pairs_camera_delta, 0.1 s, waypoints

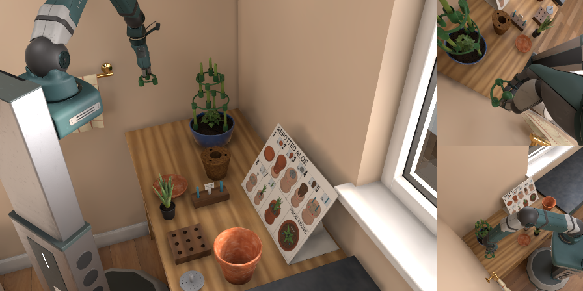R -300 -320 1796, -8 28 96, 17 95 -27, 20, tips 15 29 124, 22 65 125, 4 64 125. Base. Camera 1164, -3 -80 -60

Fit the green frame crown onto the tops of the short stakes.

position x=+40 y=-50 z=-38 rotation rx=-0.2 ry=-0.1 rz=+0.4 grip=-14 thumb thumb_x=+0 thumb_y=+6 thumb_z=-2 index index_x=+0 index_y=-3 index_z=-1 middle middle_x=+0 middle_y=-2 middle_z=-1
